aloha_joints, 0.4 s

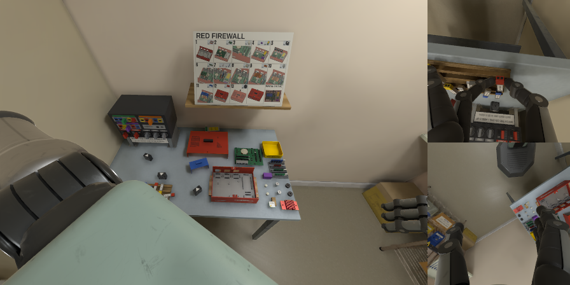R joints 152 53 -126 131 -81 37 70, 384 -271 1329, 0 0 -100, 0 100 0, 126, tips 0 -75 145, 23 74 147, 0 74 147, -23 74 147. L joints -7 86 -106 113 59 -31 7, 101 519 892, 44 24 -87, -54 84 -4, 15, tips 0 19 145, 23 -103 129, 0 -14 146, -23 -102 129. Torso joints 933. Base. Camera 116 44 1656, 54 36 -76, 56 -83 0
[-0.115, 1.501, -1.857, 1.971, 1.030, -0.537, 0.124, 0.12, 0.000, 0.019, 0.145, 0.023, -0.103, 0.129, 0.000, -0.014, 0.146, -0.023, -0.102, 0.129, 2.652, 0.922, -2.197, 2.289, -1.410, 0.640, 1.217, 1.00, 0.000, -0.075, 0.145, 0.023, 0.074, 0.147, 0.000, 0.074, 0.147, -0.023, 0.074, 0.147, 0.933, 0.000, 0.000, 0.000]

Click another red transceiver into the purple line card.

[-0.114, 1.500, -1.856, 1.968, 1.026, -0.538, 0.126, 0.00, 0.000, 0.020, 0.145, 0.023, -0.103, 0.129, 0.000, -0.008, 0.147, -0.023, -0.102, 0.129, 2.652, 0.921, -2.197, 2.289, -1.409, 0.641, 1.219, 1.00, 0.000, -0.075, 0.145, 0.023, 0.074, 0.147, 0.000, 0.074, 0.147, -0.023, 0.074, 0.147, 0.933, 0.000, 0.000, 0.000]
